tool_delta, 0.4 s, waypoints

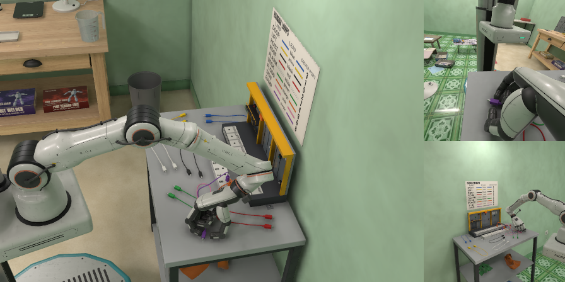R 31 1235 938, -11 90 -43, -97 0 25, 10, tips 25 44 154, 25 89 156, 9 62 105, -14 57 93, -30 56 85. Base. Camera 2033, 3 65 76, 100 -4 0

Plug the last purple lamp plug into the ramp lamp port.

R500504502500500500493t499505500i500495500m499500500r500500500l500500500 B500500500
